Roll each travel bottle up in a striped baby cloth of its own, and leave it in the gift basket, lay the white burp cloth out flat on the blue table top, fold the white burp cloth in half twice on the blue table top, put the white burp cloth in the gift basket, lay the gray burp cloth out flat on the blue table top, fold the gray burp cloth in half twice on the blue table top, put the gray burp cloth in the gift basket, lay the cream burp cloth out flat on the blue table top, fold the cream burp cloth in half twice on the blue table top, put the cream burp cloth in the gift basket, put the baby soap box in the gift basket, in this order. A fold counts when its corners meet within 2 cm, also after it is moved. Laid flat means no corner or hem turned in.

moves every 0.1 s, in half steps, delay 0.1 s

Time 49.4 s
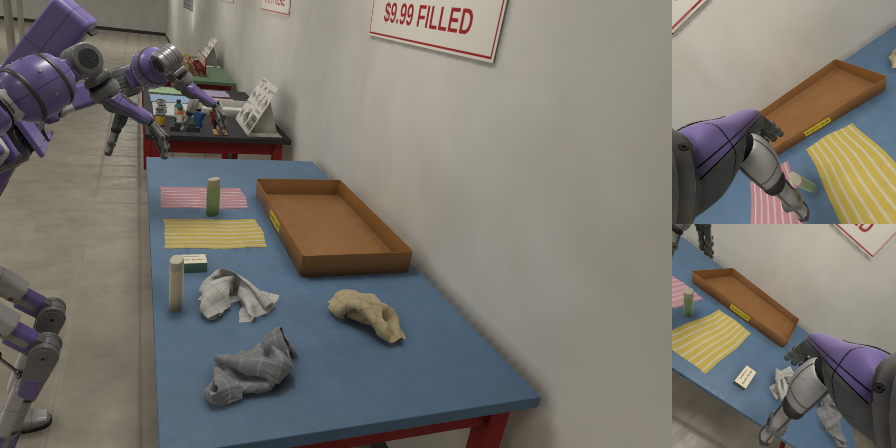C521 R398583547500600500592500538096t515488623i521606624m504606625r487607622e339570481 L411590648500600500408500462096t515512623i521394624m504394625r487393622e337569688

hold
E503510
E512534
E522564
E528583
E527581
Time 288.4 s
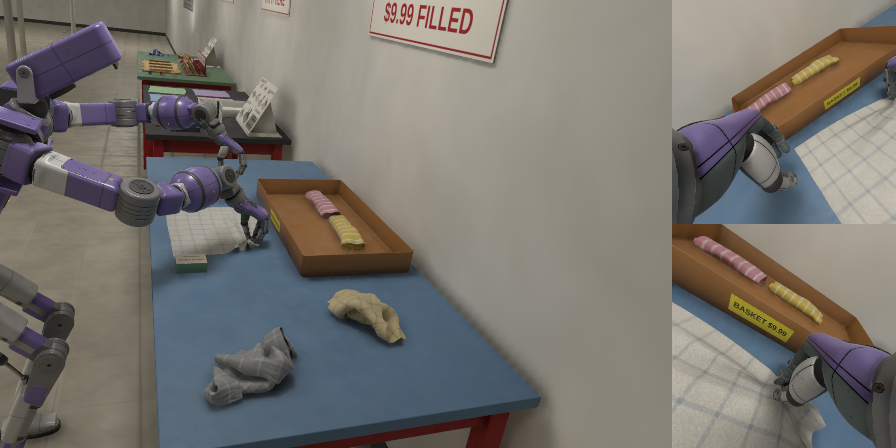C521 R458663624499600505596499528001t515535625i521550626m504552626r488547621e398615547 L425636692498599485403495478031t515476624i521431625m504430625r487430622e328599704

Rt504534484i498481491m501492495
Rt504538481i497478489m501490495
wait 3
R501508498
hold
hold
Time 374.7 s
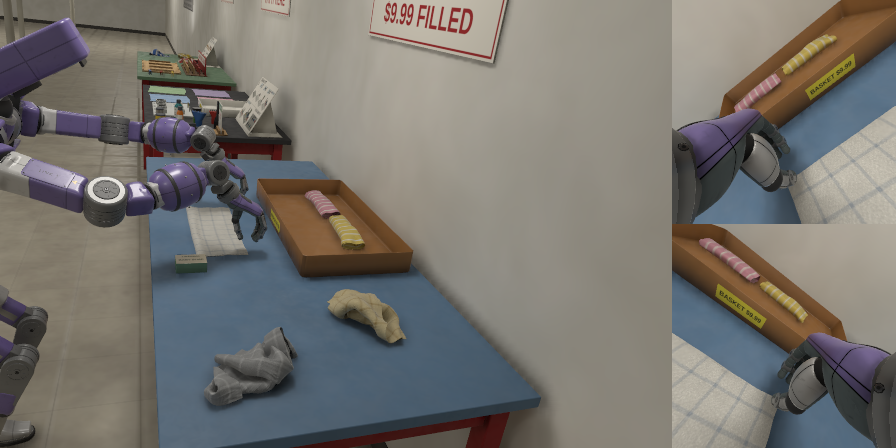C521 R453650604506600503592493538026t515526624i521567625m504567625r487568622e382616537 L429652678499600500403499476031t515476624i521430626m504430625r487430622e331606676

R440472488509494486500i500502500 L496482460501526498500t500502500i500498500m500498500r500498500
R435478486509494488500t500498500i500502500m500503500r500502500 L493488457500526500500t500507500i500493500m500493500r500493500
R433482486509494488500t500498500i500502500 L492494459500524500500t500502500i500499500m500498500r500499500
R433486486508494490500t500497500i500502500m500502500r500502500 L492496459498524499500t500507500i500494500m500494500r500494500
R430490487508494490500i500502500m500502500e480514444 L493496457498524499500t500502500i500499500m500499500r500498500
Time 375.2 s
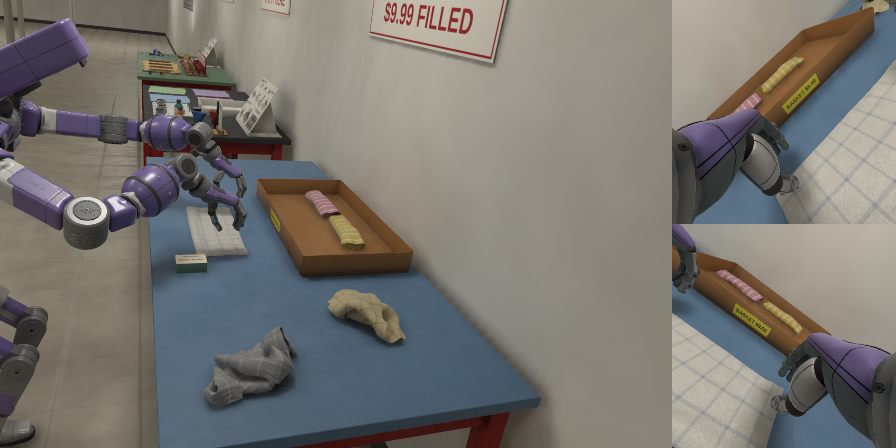C521 R438645601517598511589480541032t515523624i521570625m504571625r487571622e377622519 L428649668500600500400500497043t515482624i521424626m504424625r487424622e330607677

R432494488511494489500t500497500i500502500m500502500r500503500e478514445 L493496457500524500500t500507500i500493500m500494500r500493500
R430498487511494487500i500502500m500502500e473518445 L495498456500524500500t500502500i500498500m500498500r500498500
R430500487511494487500t500498500i500502500m500502500r500502500e472520449 L496500454500526500500t500506500i500494500m500493500r500494500
R430502489512494485500t500498500i500502500m500502500r500502500e469520452 L495502449500526500500t500502500i500498500m500498500r500499500
R431504491514494486500i500502500e466520453 L495504449500526500500t501507500i500493500m500494500r500494500
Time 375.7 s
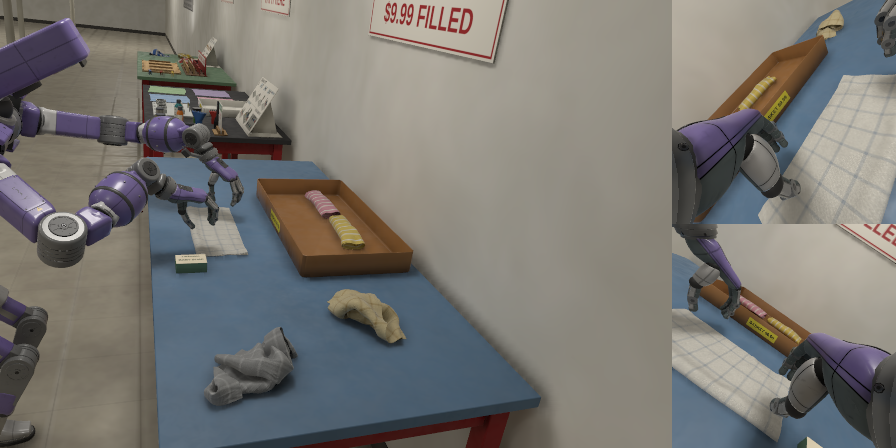C521 R418644598529593523582463543039t514520624i521574625m504574625r487575622e370627505 L426649654500600500402500522057t514489624i521417626m504417625r487417622e330608676

R427506490514492486500t501498500i500502500m500502500r500502500 L496506447498528499500t501502500i500498500m500498500r500498500
R430506489514492486500 L495508449497526501500t500507500i500494500m500493500r500493500
R431506491514492486500t500498500i500502500m500502500r500502500 L497508452499524502500t500503500i500498500m500497500r500497500
R429510491514492484500t500498500 L497508456500522500500t500508500i500493500m500493500r500493500
R431510491513494483500t500498500i500502500m500502500r500502500 L498508461500520500500t500503500i500497500m500497500r500497500
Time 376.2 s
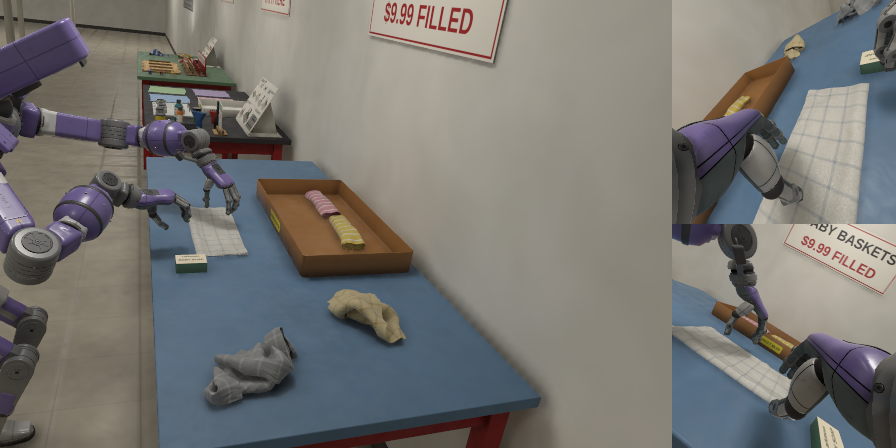C521 R400646595540584537573447543044t515517624i521576625m504577626r487577622e360633493 L425651642500600500410500543074t515498625i521409626m504409625r487408622e333610673

R431512491513494481500t500498500e455520466 L499510470500518500500t500507500i500493499m500493500r500493500
R430514493515492482500 L500510477500514500500t500503500i500497499m500497500r500497500
R434524495515492482500 L501510485500510500500t500508500i500492500m500492500r500492500
R437530496515494482500 L502510490500508500500t500503500i500497500m500497500r500497500
R446534497513496483500 L500510494500506500500t500504500i500496500m500495500r500495500
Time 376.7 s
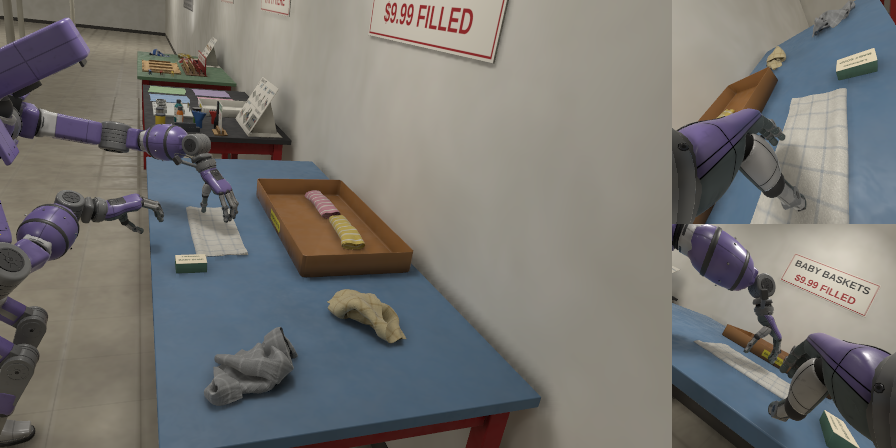C521 R384650594549572549562432539047t515516624i521577625m504578626r487578622e345639485 L425653637500600500415500552089t515506625i521401626m504401625r487401622e335611670

R456534497512496485500 L500510496500504500500
R468528499509498488500 L501506498
R478518501507498492500 L501504498
R489510500
R496504499501500498500
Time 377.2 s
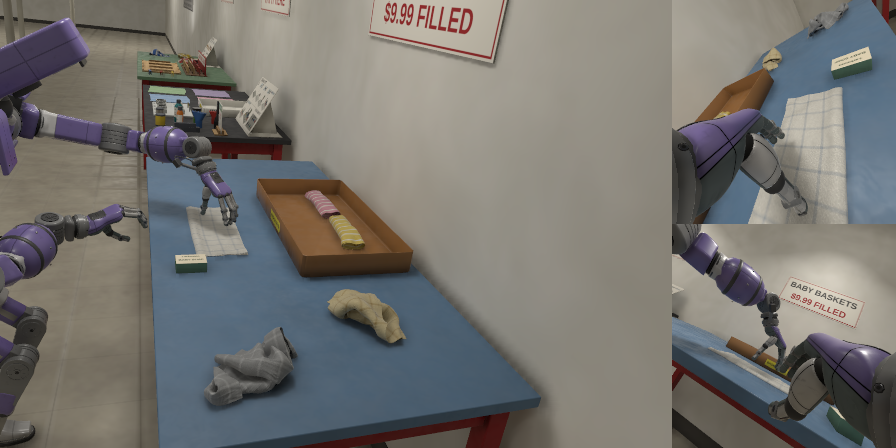C521 R376655594554563555554423534047t515516624i521577625m504578626r487578622e335644483 L425655636500600500416500554093t515507625i521399625m504399625r487398622e335612669

hold
hold
L501504503
L502508501
L500510500
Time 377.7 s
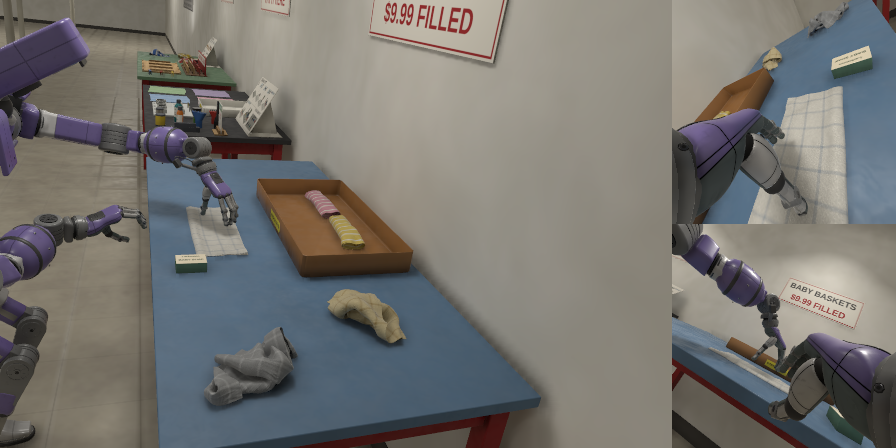C521 R376655594555563555554423534047t515516624i521577625m504578626r487578622e335644483 L425656636500600500416500554093t515507625i521399625m504399625r487398622e335613669

L498512499
L500518500e497502501
L500520500
L500518500
L500516500
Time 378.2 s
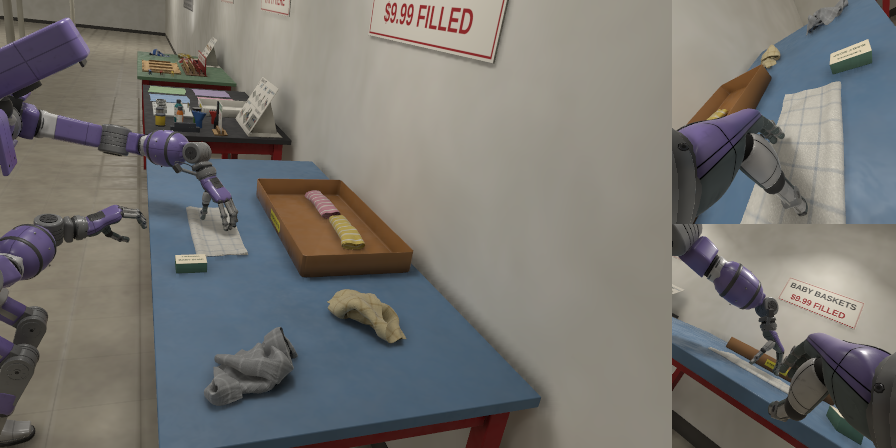C521 R376655594555563555554423534047t515516624i521577625m504578626r487578622e335644483 L425660636500600500416500554093t515507625i521399625m504399625r487398622e335614669

L500512500
L500508500
L500504500
hold
hold
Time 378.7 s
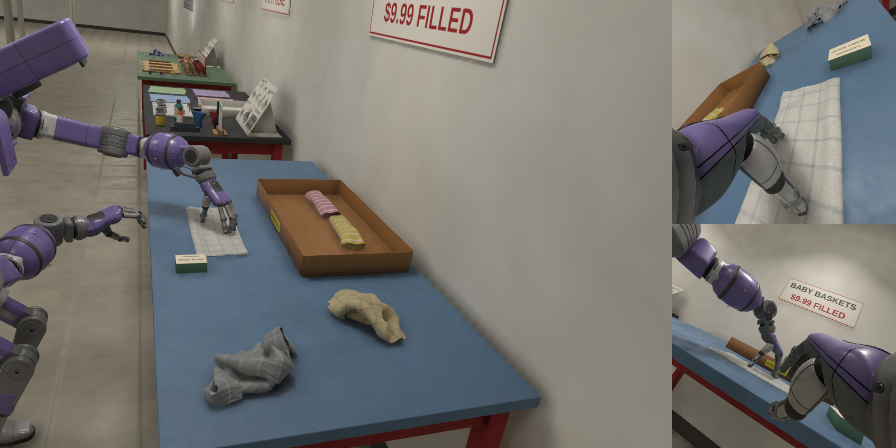C521 R376655594555563555554423534047t515516624i521577625m504578626r487578622e335644483 L425662636500600500416500554093t515507625i521399625m504399625r487398622e335615668

hold
L500502500
L500504500
L500504500
L500504500
L500504500
L500504500
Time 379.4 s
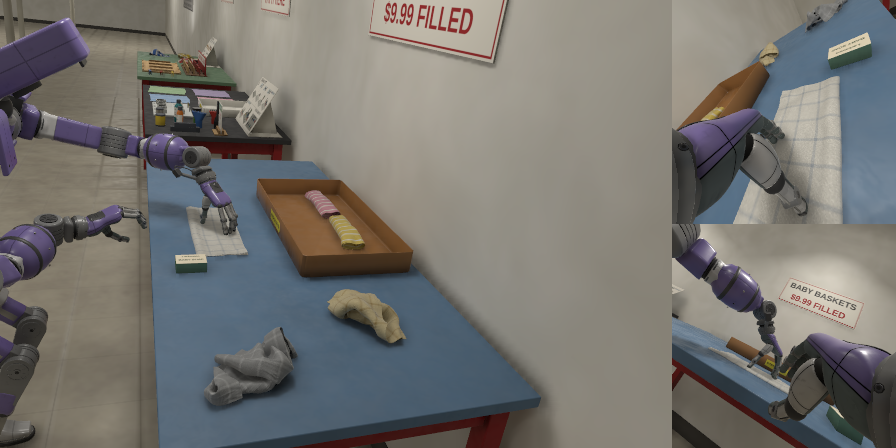C521 R376655594555563555554423534047t515516624i521577625m504578626r487578622e335644483 L425663636500600500416500554093t515507625i521399625m504399625r487398622e335615668

hold
hold
L500502500500498500500m501500500
L500504500500494500500
L498504499500490500500
L497504501499486502500
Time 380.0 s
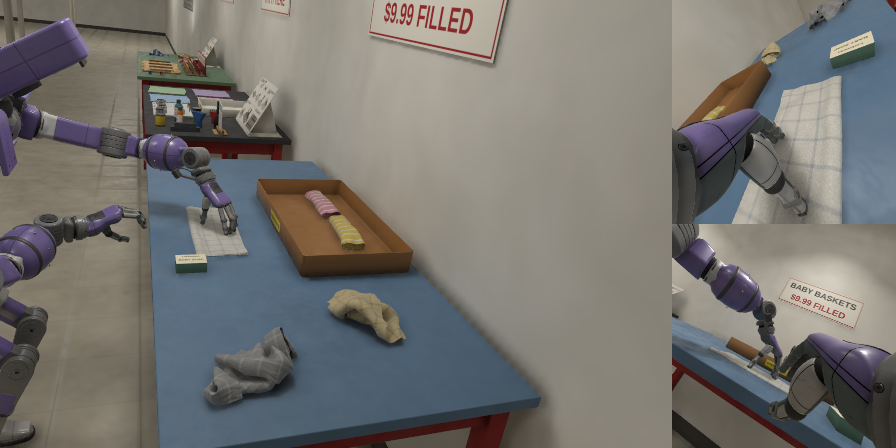C521 R376655594555563555554423534047t515516624i521577625m504578626r487578622e335644483 L425663636501600500413501549094t514507624i521399625m505398625r487398622e334616669

L496504500499480502500
L496504499502476501500t501500500m499501501
L496506499502474501500
L496506499499474502500m499502501
L496506500499474502500
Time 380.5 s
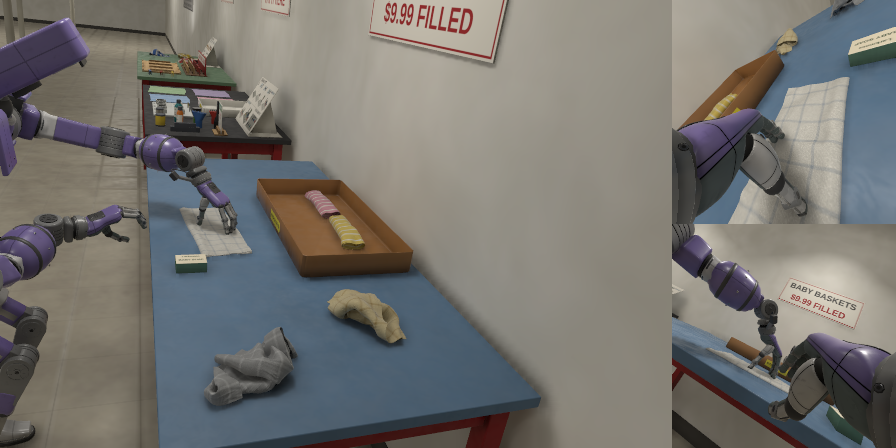C521 R376655594555563555554423534047t515516624i521577625m504578626r487578622e335644483 L425663636501600500405501532094t514507624i521399625m505398625r487398622e332616671

R502500501 L496506500499476502500
L496506500501478503500t501500500m499503500
L496508499501482503500
Lm498503500
L497506501499496502500t502500500
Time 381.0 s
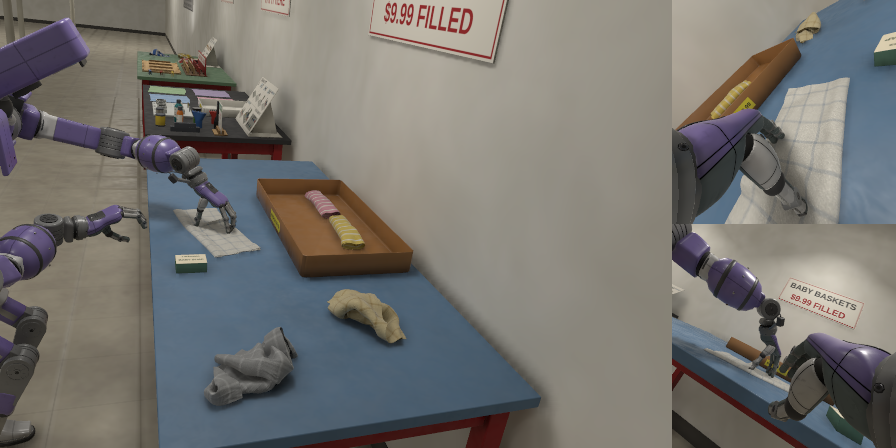C521 R377655594555563555554423534047t515516624i521577625m504578626r487578622e335644483 L424663635501600500401501516093t515508624i521399625m504399625r487398622e332617671

Lm499502501
hold
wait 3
R510496502499502502500t500499500i500501500m500501500 L497502501t500499500r501501499
R520490503496504505500t500498500i500502500m500502500r500502500e522496508 L497496503i500501500m500501500
R534484506493506506500e535494515 L498484506501502503500t500492501i500504501m501503500r500506500
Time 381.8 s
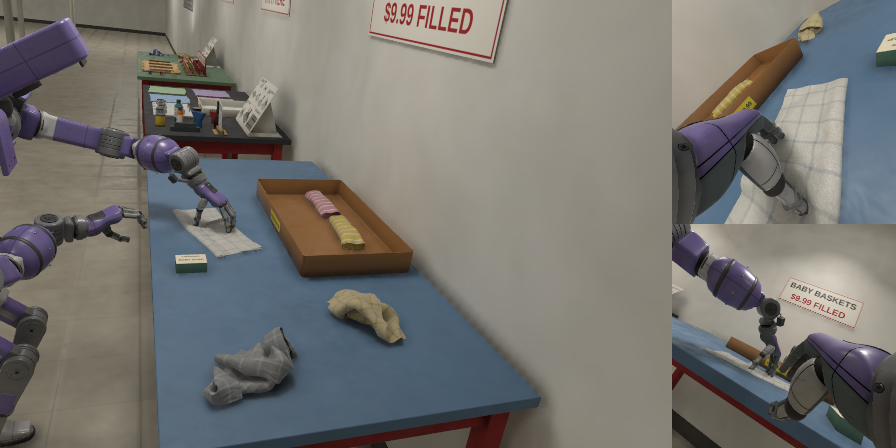C521 R378655594554564554555424534048t515516624i521578625m504578626r487578622e337644484 L424663636501600500401501516092t516507624i521399625m503399625r488399622e331617672

R544480508491508507500t500498500i500502500m500502500r500503500 L497474509500504500500t500486502i499508501m501504500r500506500
R554476509489510511500t500498500i500502500m500502500 L496466511500506500500t500481502i499511502m500506500r500505500
R561474514488514515500t500498500i500502500r500502500 L494466515500506500500t500489501i500507501m500504500r500503500
R564478517487516517500t500497500i500503500m500503500r500503500 L494472517500508500500t499510498i500496499m500499500r500499500
R564484522487518519500e559500565 L490482520500510500500t499508499i500495499m500501500r500501500
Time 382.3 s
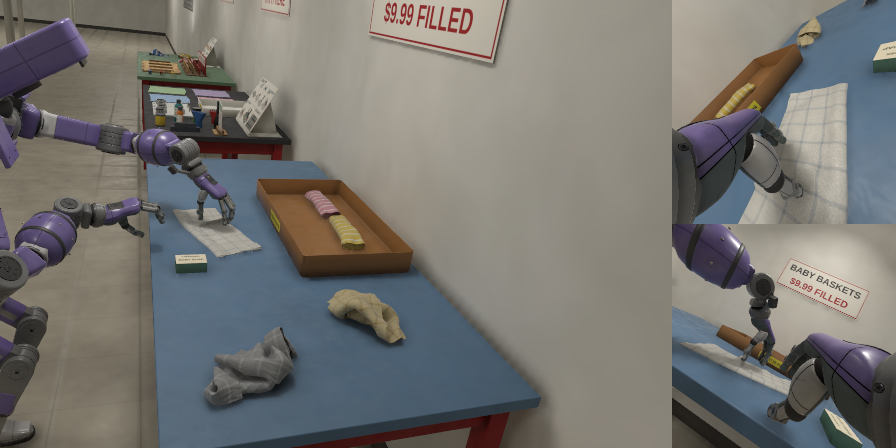C521 R391650597552574543566433535054t515513624i521581625m504581626r487582622e350644494 L422656639500600500402500520066t516489626i521410627m504406625r488406621e330613675

R559492524487520519500t500496500i500504500m500504500r500503500e555500570 L490490522500512500500t499508498i500495498r500501500
R552498526487520519500t500498500i500502500m501502500 L490496522500514500500t500501499i500501499m500503500r500502500
R549498523489522519500t500496500i500503500m501503500r500503500 L488500521500514500500i500502499
R544498520489522519500m500502500 L486500520500514500500t500497500i500502500m500502500r500502500
R542498520489522519500t500497500i500503500m500503500r501503500 L484500520500516500500t500490501i500505501m500504500
